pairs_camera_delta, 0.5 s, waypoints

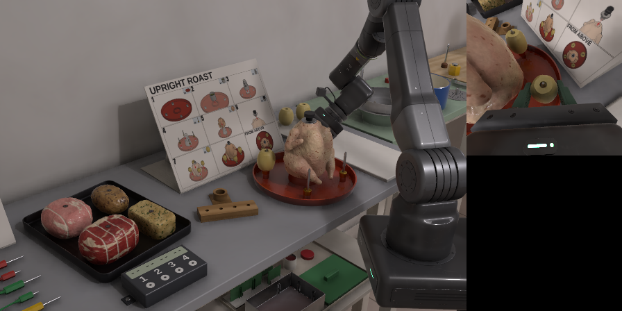R 204 -32 1642, -73 68 11, -28 -44 85, 51. Camera 763, 2 -89 -45

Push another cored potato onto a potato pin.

position x=+1 y=-3 z=-2 grip=+16
